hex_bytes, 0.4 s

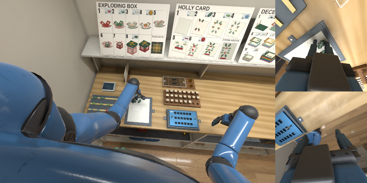R 529 802 241, 0 100 0, 92 0 -39, 94. L -27 902 486, 0 100 0, 76 0 65, 29. Base. Head 23 58. Camera 919, 0 85 53, 100 0 0

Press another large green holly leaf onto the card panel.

8008008008008008000008037137D9800800800B14800800800800800
